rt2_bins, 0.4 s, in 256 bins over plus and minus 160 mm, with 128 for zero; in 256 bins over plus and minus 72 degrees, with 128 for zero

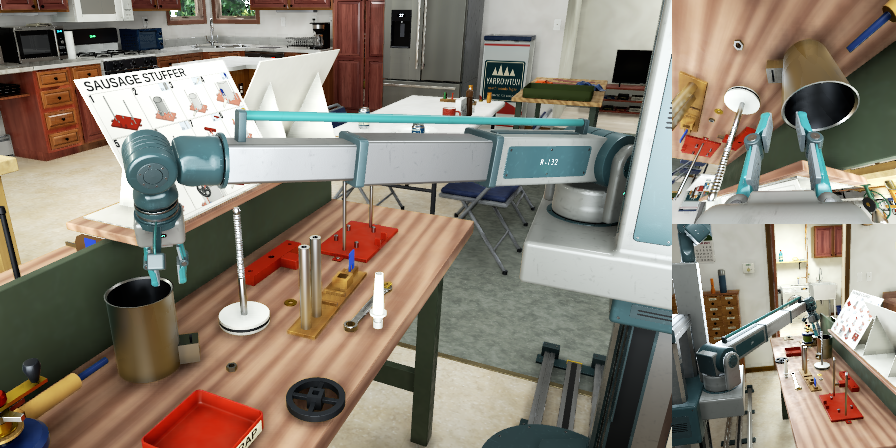R 665 639 186, 22 -26 -94, 77 64 0, 30. Base. Camera 51 1263 603, 40 -84 -37, -90 -43 0

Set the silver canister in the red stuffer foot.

0 132 121 103 128 128 128 174 128 128 128
